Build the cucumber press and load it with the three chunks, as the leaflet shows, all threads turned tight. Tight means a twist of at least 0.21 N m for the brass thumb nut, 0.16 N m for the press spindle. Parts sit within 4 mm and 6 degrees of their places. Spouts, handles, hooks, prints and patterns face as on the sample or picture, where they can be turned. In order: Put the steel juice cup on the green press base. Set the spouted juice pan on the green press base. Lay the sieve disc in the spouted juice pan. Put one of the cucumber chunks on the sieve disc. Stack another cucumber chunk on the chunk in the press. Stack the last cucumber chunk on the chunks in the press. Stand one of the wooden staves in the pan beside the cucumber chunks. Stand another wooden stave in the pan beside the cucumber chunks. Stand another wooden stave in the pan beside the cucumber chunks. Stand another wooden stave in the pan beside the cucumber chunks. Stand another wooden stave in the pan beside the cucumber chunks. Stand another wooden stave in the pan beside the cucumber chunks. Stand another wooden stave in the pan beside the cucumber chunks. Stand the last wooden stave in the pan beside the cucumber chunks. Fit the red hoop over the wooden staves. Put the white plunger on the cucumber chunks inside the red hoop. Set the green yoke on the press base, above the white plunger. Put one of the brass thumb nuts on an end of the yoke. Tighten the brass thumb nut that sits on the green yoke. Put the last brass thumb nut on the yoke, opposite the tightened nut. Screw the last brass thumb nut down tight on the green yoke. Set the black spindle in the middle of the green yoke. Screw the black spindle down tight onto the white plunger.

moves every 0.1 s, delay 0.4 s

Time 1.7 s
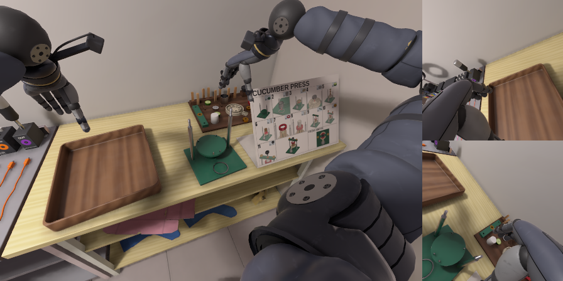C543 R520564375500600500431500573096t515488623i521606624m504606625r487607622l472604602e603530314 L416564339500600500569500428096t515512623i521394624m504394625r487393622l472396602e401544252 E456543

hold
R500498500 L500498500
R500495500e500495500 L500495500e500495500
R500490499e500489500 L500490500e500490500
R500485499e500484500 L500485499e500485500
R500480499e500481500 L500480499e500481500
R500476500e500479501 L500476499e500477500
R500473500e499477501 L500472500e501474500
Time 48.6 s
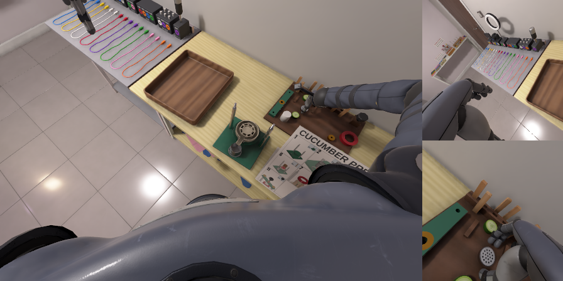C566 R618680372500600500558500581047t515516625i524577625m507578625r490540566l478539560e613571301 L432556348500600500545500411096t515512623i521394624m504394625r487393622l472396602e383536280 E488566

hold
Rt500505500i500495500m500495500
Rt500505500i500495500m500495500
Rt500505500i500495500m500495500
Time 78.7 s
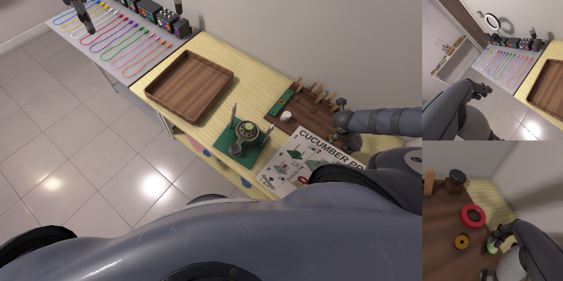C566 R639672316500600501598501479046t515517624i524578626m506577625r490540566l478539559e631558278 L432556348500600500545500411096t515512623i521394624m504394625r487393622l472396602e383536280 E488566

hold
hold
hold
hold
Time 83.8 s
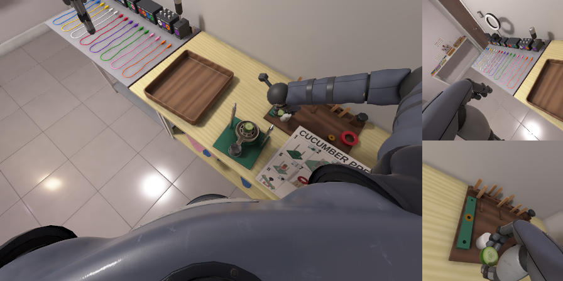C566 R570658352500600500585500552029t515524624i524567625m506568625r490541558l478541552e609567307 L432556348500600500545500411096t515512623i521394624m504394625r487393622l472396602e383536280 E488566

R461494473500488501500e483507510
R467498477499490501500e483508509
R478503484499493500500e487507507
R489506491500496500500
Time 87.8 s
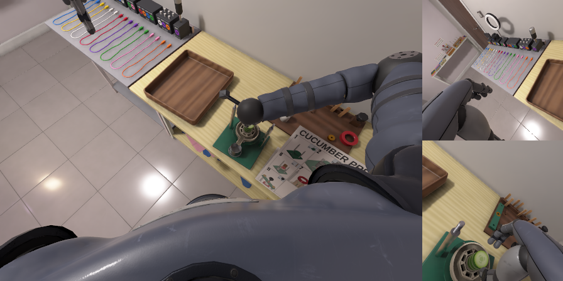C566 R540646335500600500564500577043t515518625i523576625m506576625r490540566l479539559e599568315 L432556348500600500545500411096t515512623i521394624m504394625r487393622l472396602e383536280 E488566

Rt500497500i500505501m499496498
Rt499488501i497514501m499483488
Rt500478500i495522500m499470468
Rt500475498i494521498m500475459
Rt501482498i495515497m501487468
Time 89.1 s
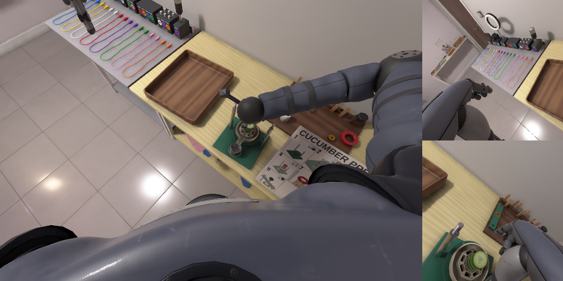C566 R540645335500600500564500577072t515488623i516605624m506543575r490540566l479539559e599568315 L432556348500600500545500411096t515512623i521394624m504394625r487393622l472396602e383536280 E488566

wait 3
R503496502500499499500t500509502i499491502e502493501
R509492505499499499500t500517502i499483502
R521493511498498498500t500515501i499485501
R533498517498497497500t500510500i500490500
R543503523497496497500t500509499i500490499
R548506525497496496500t500511500i500490500e526485481
R549507526497496496500t500511500i500489500e522486482
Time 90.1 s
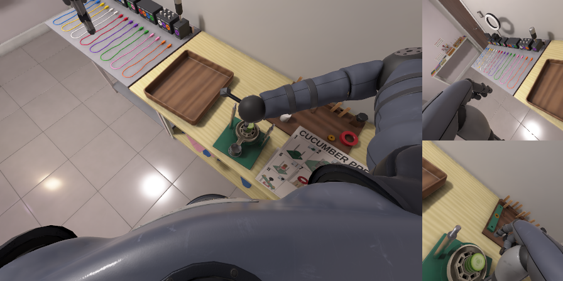C566 R542644336500600500563500578058t515496625i515596626m506543574r490540566l479539559e600566314 L432556348500600500545500411096t515512623i521394624m504394625r487393622l472396602e383536280 E488566

R548507526497496496500t500511500i500488500e519488483
R548508526498495495500t500509500i500488500
R548508526498495495500t500509500i500489500
R549508526498496495500t500510500i500494500
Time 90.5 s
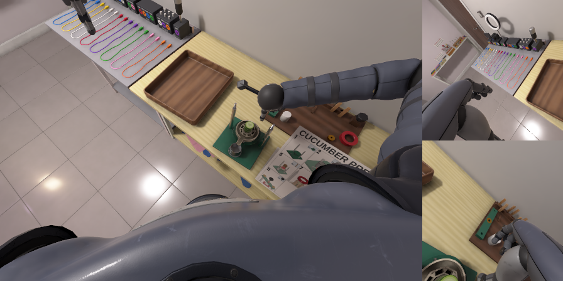C566 R559645344505600496559500581036t515511624i515581625m506543574r490540566l479539559e611560307 L432556348500600500545500411096t515512623i521394624m504394625r487393622l472396602e383536280 E488566

R549508526498496496500t500502499i500496499
R549508526498496496500t500506498i501491498m500500498r500501498l500500499e503497497
R548508526498496495500t500500499i500499500m500501500r500501500l500500501
R547507526498496495500t500504499i500497499m500500499r500500499l501500500
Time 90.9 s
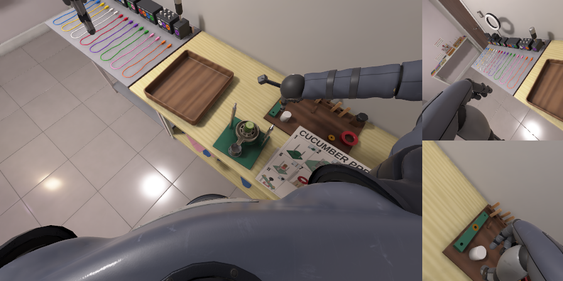C566 R580648355513599492553500585017t515523625i515567626m506543574r490540566l479539559e618557301 L432556348500600500545500411096t515512623i521394624m504394625r487393622l472396602e383536280 E488566

R547508525498495495500t500505500i500497499m500500497r500500497l501501498
R548508526498495495500r500500497
R548509526498496495500m500500497r500500497l501500497e490505511
R544510524499496495500t500498501i499506502m500500502r500500502l500500502
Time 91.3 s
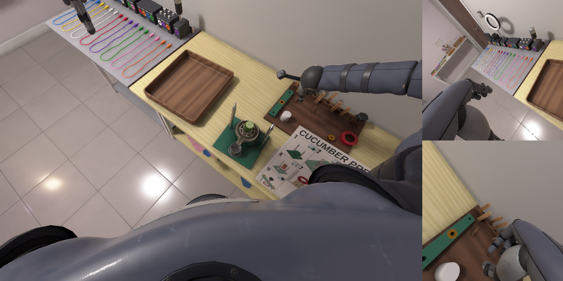C566 R603652368520597489548500588008t515529623i516560625m506544573r490541565l478539559e619556299 L432556348500600500545500411096t515512623i521394624m504394625r487393622l472396602e383536280 E488566

R537511521499496496500m500499503r500500502l500500502
R524513513499498497500r500500502l500500502
R513511507m500500502r500500502l500500501
R505507502
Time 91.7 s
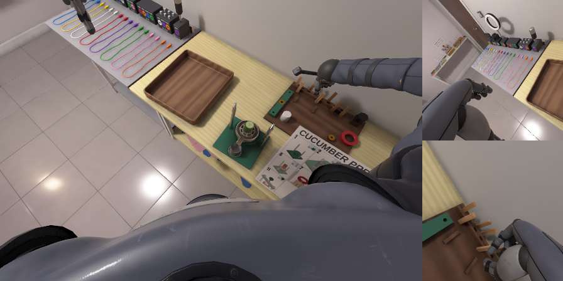C566 R622655377527595487543501590001t515534623i516556624m506544570r490541562l479540557e617558301 L432556348500600501545500411096t515512623i521394624m504394625r487393622l472396602e383536280 E488566

hold
hold
hold
R502504498
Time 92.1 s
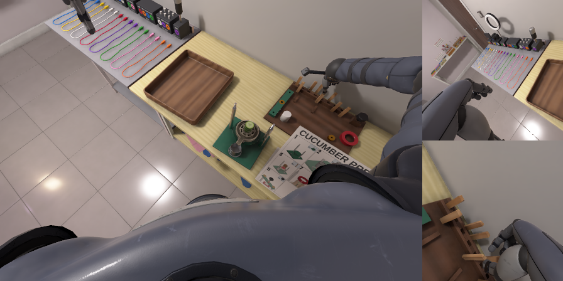C566 R633660383531594486539500592006t515531624i515562626m506543573r490540565l479539559e612562305 L432556348500600500545500411096t515512623i521394624m504394625r487393622l472396602e383536280 E488566

R505509496
R504512497
R501512499
R499508500
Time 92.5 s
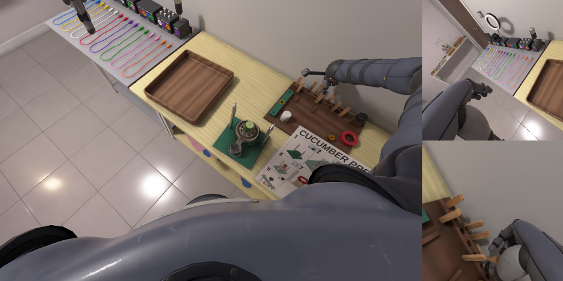C566 R634661384531594487539500592007t515531624i515563626m506543574r490541566l479539559e612563306 L432556348500600500545500411096t515512623i521394624m504394625r487393622l472396602e383536280 E488566

hold
hold
Rt500504500i501495500
Rt500505500i501494500
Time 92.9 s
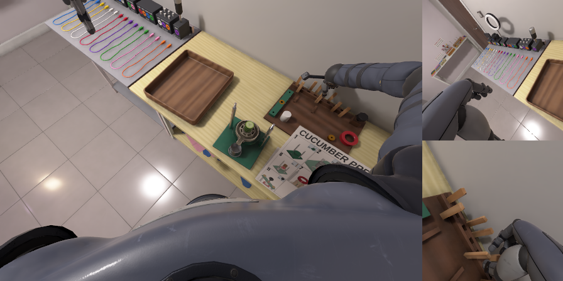C566 R635665383531594487539500592007t515531624i515563626m506543574r490541566l479539559e610566306 L432556348500600500545500411096t515512623i521394624m504394625r487393622l472396602e383536280 E488566

Ri501494500
Rt500504500
Rt500503499i500495498m500500499r500500499
Rt501508498i501491497m500500497r500500497l500500498
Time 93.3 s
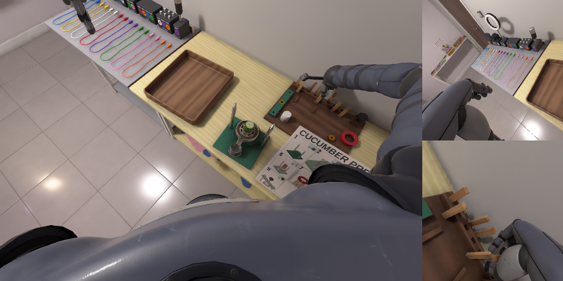C566 R635666383531594487539500592002t515534624i516559626m506543574r490541566l479539559e610567306 L432556348500600500545500411096t515512623i521394624m504394625r487393622l472396602e383536280 E488566

R500499500t501511496i502488495
R500496500i502489496m500500497r500500497l501500497
R500492500m500500497r500500497
R500487500m500500497r500500497l501501498
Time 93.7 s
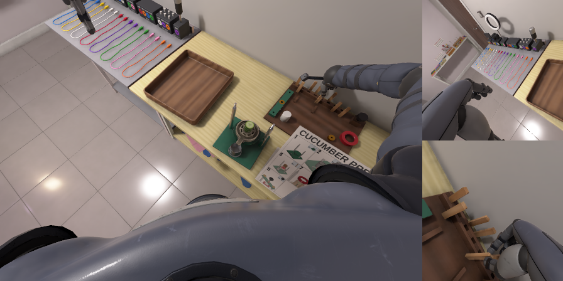C566 R635666382531594487539500592000t515536624i516555625m506543574r490541565l479539559e610567306 L432556348500600500545500411096t515512623i521394624m504394625r487393622l472396602e383536280 E488566

R500485499m500500497r500500497l500500498
R500486499m500500497r500500497l500500498
R500490500
R500495500m500500497r500501498l500501498
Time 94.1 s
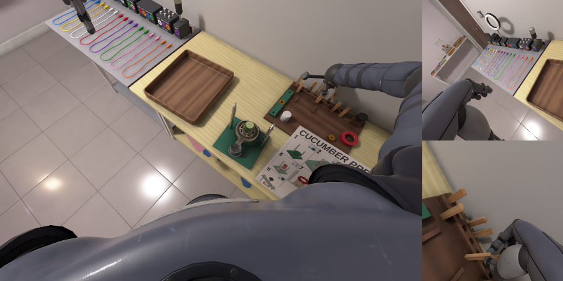C566 R635663383531594487539500592000t515537624i516555625m506543570r490540561l479540556e611565306 L432556348500600500545500411096t515512623i521394624m504394625r487393622l472396602e383536280 E488566

R500498500
hold
Rm500501498r499501498l500501499
R499499500
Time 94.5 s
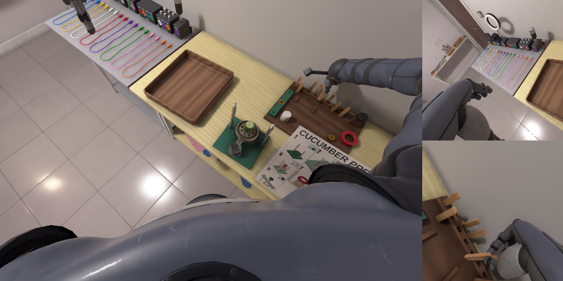C566 R635658383531594487539500592000t515538624i516555625m506544566r490540559l479540553e614562304 L432556348500600500545500411096t515512623i521394624m504394625r487393622l472396602e383536280 E488566

R496495499500499500500e501492500
R491490497500497500500e506490496
R478488492500493500500e511487490
R465489486500488500500
R455491483501484500500
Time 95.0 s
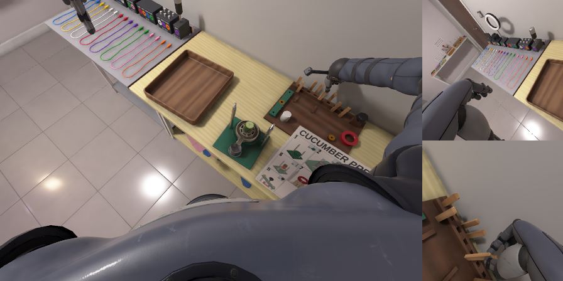C566 R635658383531594487539500592000t515538624i516555625m507545563r490542556l478542551e614561304 L432556348500600500545500411096t515512623i521394624m504394625r487393622l472396602e383536280 E488566

R450493482501483500500
R447494481500482500500
R447495481500482500500
R447495481500482500500e502496498
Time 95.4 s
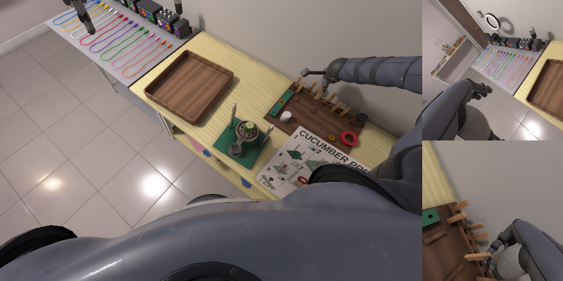C566 R624654379533594491527500596000t515538624i516555625m507545563r490542556l478542551e619556298 L432556348500600500545500411096t515512623i521394624m504394625r487393622l472396602e383536280 E488566

R447495481500482500500
R447495481500481500500
R448496481500481500500
R448495481501482500500
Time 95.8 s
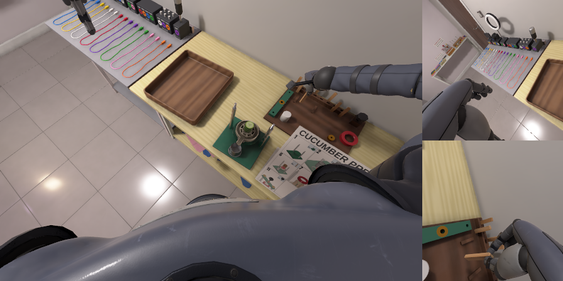C566 R601651371535594501501498600000t515538624i516555625m507545563r490542556l478542551e622555295 L432556348500600500545500411096t515512623i521394624m504394625r487393622l472396602e383536280 E488566

R449495480501482501500e495501507
R452495476500482501500e495499507
R456494471500481500500e497500504
R461494465500481500500e501501499
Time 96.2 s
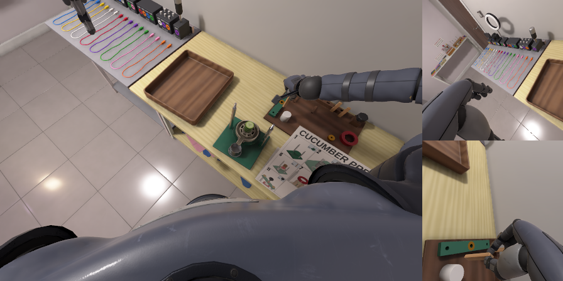C566 R579649364534594511474498596000t515538624i516555625m507545563r490542556l478542551e621556296 L432556348500600500545500411096t515512623i521394624m504394625r487393622l472396602e383536280 E488566

R466495459500481501500e502502496
R472495454500482501500e506501492
R477496452501482501500e507502490
R481498455500484500500e507504490
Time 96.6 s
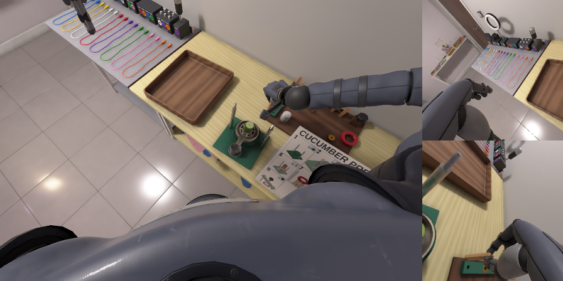C566 R559646353529593521449497586000t515538624i516555625m507545563r490542556l478542551e620556298 L432556348500600500545500411096t515512623i521394624m504394625r487393622l472396602e383536280 E488566

R485500463500487500500e505508490
R490504477500492500500e503508494
R496508490500495501500
R500508502
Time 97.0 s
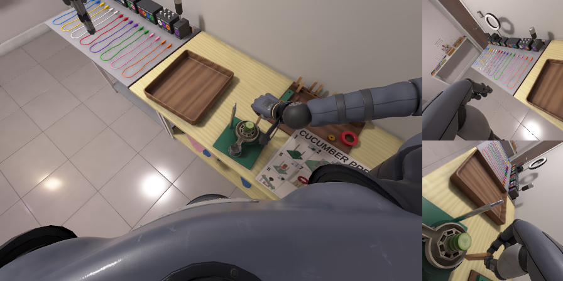C566 R547644334522593528428496569000t515538624i516555625m507545563r490542556l478542551e622557294 L432556348500600500545500411096t515512623i521394624m504394625r487393622l472396602e383536280 E488566

R503506510
R504503512
R504501511
hold
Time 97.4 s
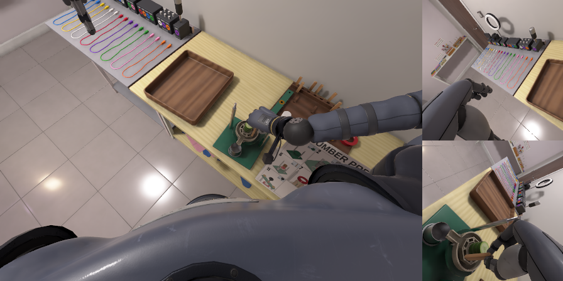C566 R543646326518593531421496561000t515538624i516555625m507545563r490542556l478542551e623559293 L432556348500600500545500411096t515512623i521394624m504394625r487393622l472396602e383536280 E488566

R501500502
hold
R500500500
hold
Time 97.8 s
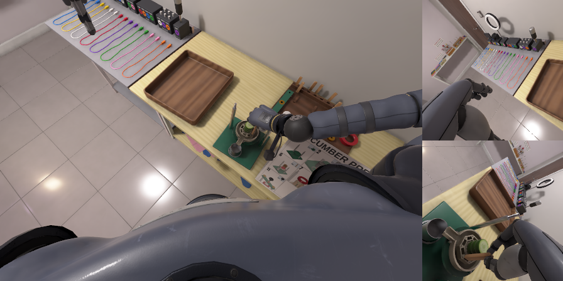C566 R545648330518594531420496560000t515538624i516555625m507545563r490542556l478542551e623559293 L432557348500600500545500411096t515512623i521394624m504394625r487393622l472396602e383536280 E488566

R500500500500501500500
R500501500500502500500
R500502499
R500504500
R500504500
R500504500
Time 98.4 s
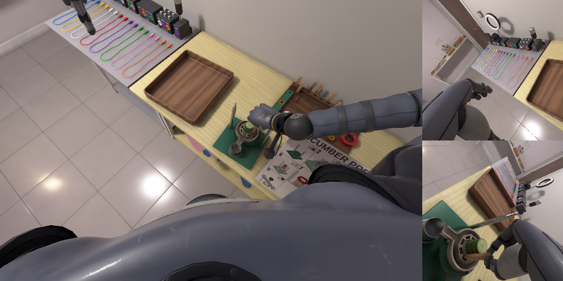C566 R545648331518594530421495561000t515538624i516555625m507545563r490542556l478542551e623559293 L432557348500600500545500411096t515512623i521394624m504394625r487393622l472396602e383536280 E488566

hold
hold
hold
R500502500
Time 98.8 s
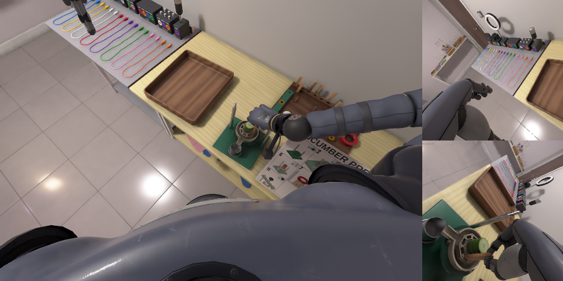C566 R545649331518593530421495562000t515538624i516555625m507545563r490542556l478542551e622560294 L432557348500600500545500411096t515512623i521394624m504394625r487393622l472396602e383536280 E488566

R500504500
R500505500
R500505500t501508498i501493498r500501500
Rt500503499i500498499
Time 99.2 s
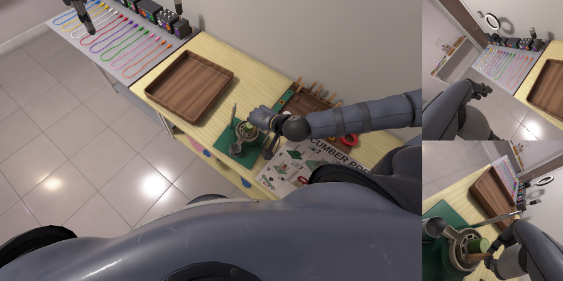C566 R545650331518594530422495562000t515538624i516555625m507545563r490542556l478542551e622560294 L432557348500600500545500411096t515512623i521394624m504394625r487393622l472396602e383536280 E488566

Rt500499500i500501500r500499500
Rt500498500i500502500r500499500
Rt500497500i500503500
hold
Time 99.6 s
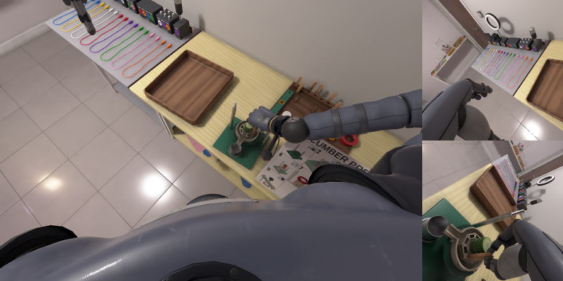C566 R545652331518593530422495562000t515537624i516555625m507545563r490542556l478542551e622562294 L432557348500600500545500411096t515512623i521394624m504394625r487393622l472396602e383536280 E488566

Ri499503500m500500502r500500501l500499501
Rt500499500m500498504r500499502l500498504
Rt500499500i499502500m500499507r500499506l500499503
Rm500500504r500499504l501498504
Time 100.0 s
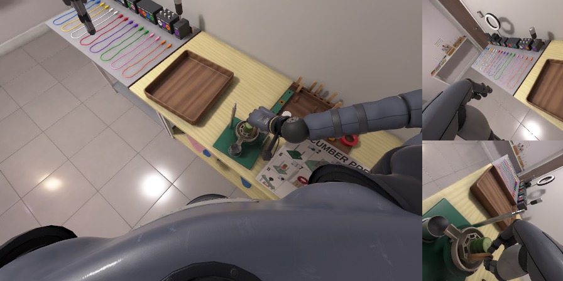C566 R545652331518593530422495562001t515535624i516558625m507545563r490541556l478542551e622562294 L432557348500600500545500411096t515512623i521394624m504394625r487393622l472396602e383536280 E488566

Ri500501500m500500503r500500503l501498503
Rm500500502r500500502l501499503
Rr500500502
Rt500499501m500500502r500500502
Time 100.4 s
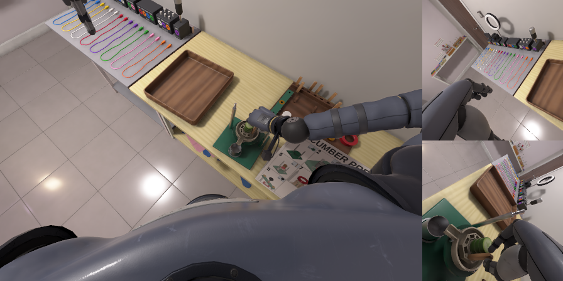C566 R545652331518594530422495562004t515533624i515561625m507543569r490540561l478540555e622562294 L432557348500600500545500411096t515512623i521394624m504394625r487393622l472396602e383536280 E488566

Rm500500502r500500502l500500501
Rm500500502r500500502l500500501
Rm499500502r500500502
hold
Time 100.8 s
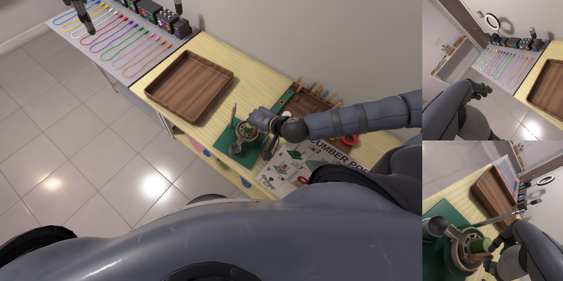C566 R545652331518594530422495562004t515533624i516561625m507543571r490540563l479539558e622561294 L432557348500600500545500411096t515512623i521394624m504394625r487393622l472396602e383536280 E488566

R500496500
R500490500
R501489502500501500500t501499500i500501500
R502491505500502500500
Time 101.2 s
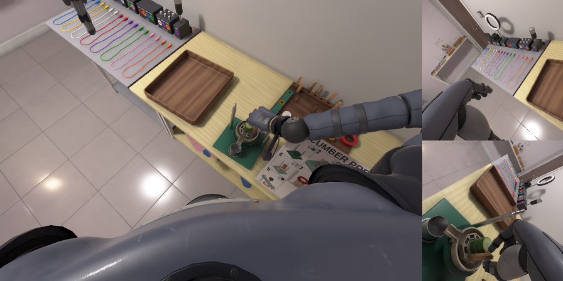C566 R545652331518594530422495562005t515532625i516561625m506543574r490540566l478539559e622561294 L432557348500600500545500411096t515512623i521394624m504394625r487393622l472396602e383536280 E488566

R504496511499505500500
R506500520499509500500
R509503528499513500500
R513504533499516501500e493499511
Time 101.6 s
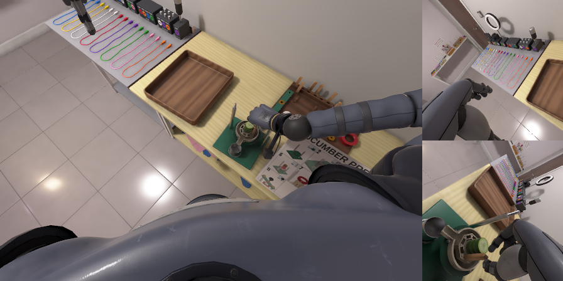C566 R545649331519594530422495563006t515532625i516562625m506543574r490540566l478539559e623560293 L432557348500600500545500411096t515512623i521394624m504394625r487393622l472396602e383536280 E488566

R517504534499517501500e493497511
R520505533499517501500
R523505530499517501500
R526505528499518501500
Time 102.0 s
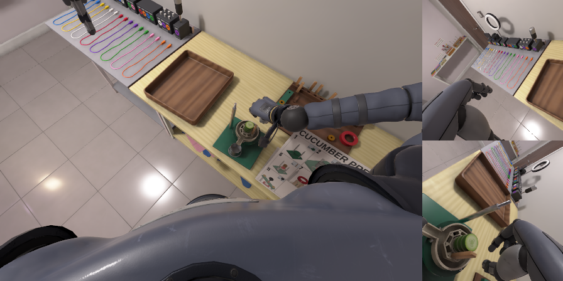C566 R549649340522594525432496573006t515531625i516562625m506543574r490540566l478539559e621560295 L432557348500600500545500411096t515512623i521394624m504394625r487393622l472396602e383536280 E488566

R529505526499518501500
R530505526499517501500
R530505526499517501500
R529504526499517501500
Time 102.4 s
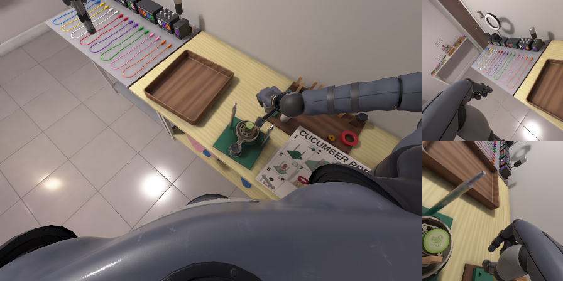C566 R559651355527595516456497590006t515531625i516562625m506543574r490540566l478539559e619559299 L432556348500600500545500411096t515512623i521394624m504394625r487393622l472396602e383536280 E488566

R529505526500517501500e494498508
R530505526500517502500e493501508
R530504526500518502500e493501508
R530505525499518501500
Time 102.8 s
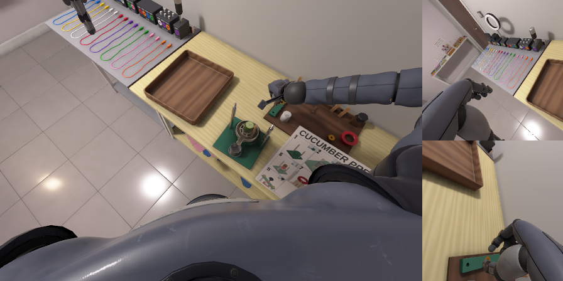C566 R571653364528596509477498597006t515531625i516562625m506543574r490540566l478539559e618560300 L432556348500600500545500411096t515512623i521394624m504394625r487393622l472396602e383536280 E488566

R530504526500517501500
R530505526500517501500
R530505526500517502500
R530505526500517502500
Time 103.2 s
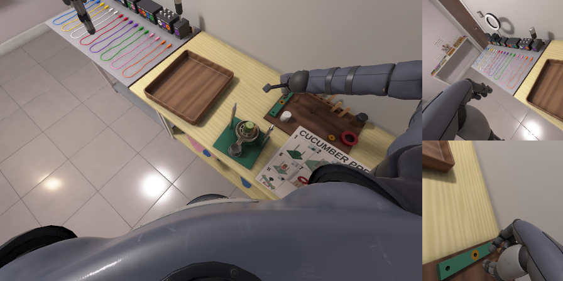C566 R585655376526597500506499600006t515531625i516562625m506543574r490540566l478539559e614560304 L432556348500600500545500411096t515512623i521394624m504394625r487393622l472396602e383536280 E488566

R531504526501517501500
R530504525501517501500
R528504524501517501500
R527505522500515501500
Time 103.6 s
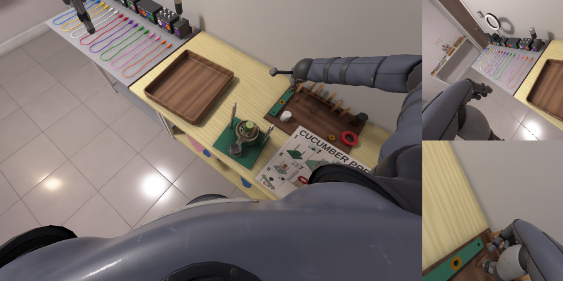C566 R596657386523597494528500596006t515531625i516562625m506543574r490540566l478539559e611562307 L432556348500600500545500411096t515512623i521394624m504394625r487393622l472396602e383536280 E488566

R521503518501511501500
R515502512501508500500
R508500506
R503500502500502499500
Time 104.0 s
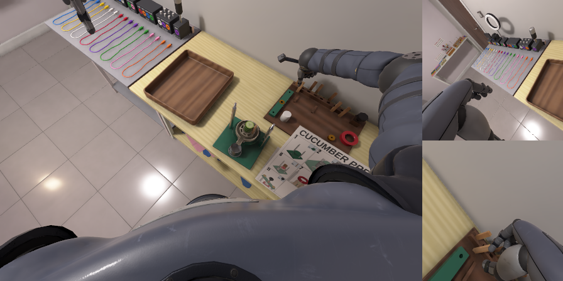C566 R610660397518598488553500585006t515531625i516562625m506543574r490540566l478539559e599569314 L432556348500600500545500411096t515512623i521394624m504394625r487393622l472396602e383536280 E488566

hold
R500500500500500500500
hold
hold
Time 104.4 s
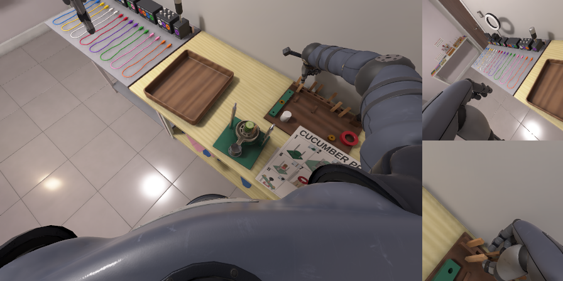C566 R614660400517598487560500580006t515531625i516562625m506543574r490540566l478539559e594572316 L432556348500600500545500411096t515512623i521394624m504394625r487393622l472396602e383536280 E488566

R501503499
R503507497500501500500
R503511497
R501512498
